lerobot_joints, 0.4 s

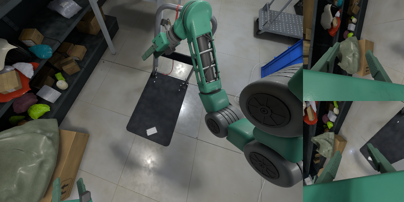R joints 44 -48 82 91 80 -129 52, 377 -421 769, 58 19 -79, -42 -77 -48, 75. L joints 6 -68 70 100 49 -59 80, 462 181 698, 80 -34 -50, -53 0 -85, 75. Torso joints 14. Base. Head -68 69. Camera 221 -52 1211, 14 -34 -93, -93 -38 0
{"right_j1.pos": 44.1, "right_j2.pos": -48.3, "right_j3.pos": 82.2, "right_j4.pos": 91.3, "right_j5.pos": 79.8, "right_j6.pos": -129.2, "right_j7.pos": 51.6, "right_grip.pos": 72, "left_j1.pos": 5.9, "left_j2.pos": -67.6, "left_j3.pos": 70.0, "left_j4.pos": 99.9, "left_j5.pos": 48.9, "left_j6.pos": -59.2, "left_j7.pos": 80.0, "left_grip.pos": 72, "t1.pos": 14.1, "forward.pos": 0.0, "left.pos": 0.0, "turn_left.pos": 0.0, "pan.pos": -67.9, "tilt.pos": 68.8}

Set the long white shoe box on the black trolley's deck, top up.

{"right_j1.pos": 34.1, "right_j2.pos": -52.3, "right_j3.pos": 70.0, "right_j4.pos": 101.9, "right_j5.pos": 73.4, "right_j6.pos": -111.3, "right_j7.pos": 61.8, "right_grip.pos": 72, "left_j1.pos": 5.9, "left_j2.pos": -67.6, "left_j3.pos": 69.9, "left_j4.pos": 99.6, "left_j5.pos": 49.1, "left_j6.pos": -58.9, "left_j7.pos": 79.5, "left_grip.pos": 72, "t1.pos": 16.5, "forward.pos": -0.1, "left.pos": -0.1, "turn_left.pos": 0.0, "pan.pos": -67.9, "tilt.pos": 68.8}
